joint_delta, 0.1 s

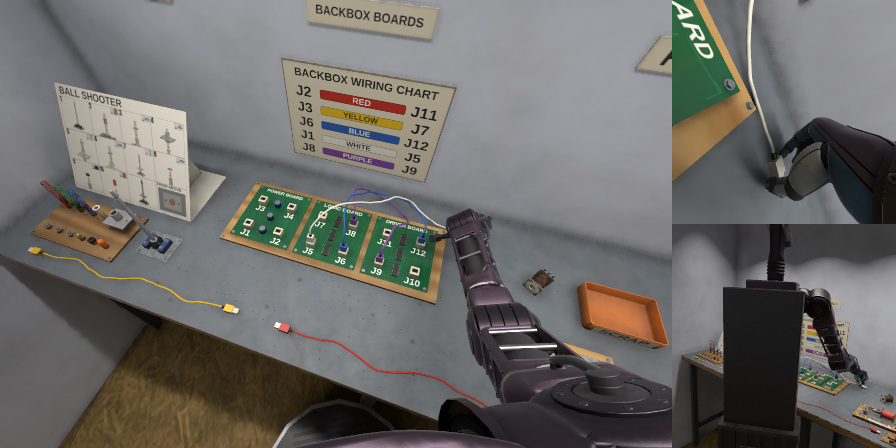R joints 22 22 5 54 -22 -52 20, 492 -473 833, -23 -42 -88, 87 -48 0, 17, tips 12 19 105, 13 59 106, 5 36 63, -8 34 55, -18 34 49. Torso joints 813. Base. Camera 123 -17 1525, 58 -11 -81, -19 -98 0

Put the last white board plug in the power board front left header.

R499500500501500499500492t500506500i500494500m500500499r500500500l501499501 B500500500
